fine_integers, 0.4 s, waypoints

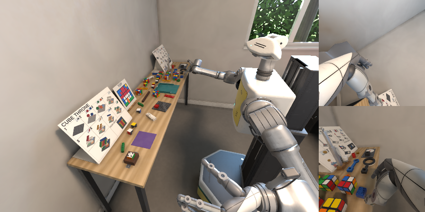R 563 -801 69, 64 -6 -77, -10 -100 0, 35, tips 13 15 134, 16 86 135, 7 47 80, -11 43 71. L 300 577 329, 93 -36 5, -36 -92 12, 104, tips 9 10 133, 25 -112 135, 6 -113 135, -11 -113 131. Base. Camera 300 795 711, 30 -77 -56, -95 -32 -7
56275,-80149,6899,29202,-1444,10585,3541,1281,1522,13372,1620,8625,13548,688,4741,7968,-1068,4346,7097,29957,57696,32904,19380,-2447,19922,10370,877,987,13311,2493,-11247,13484,647,-11253,13532,-1140,-11321,13130,0,0,0

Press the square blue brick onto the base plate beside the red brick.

56544,-80058,6530,29144,-1484,10584,3547,1297,1525,13374,1614,8638,13549,689,4757,7941,-1068,4330,7032,29919,57741,32880,19363,-2438,19934,10370,877,987,13311,2493,-11248,13484,647,-11251,13532,-1140,-11320,13130,-8,7,4
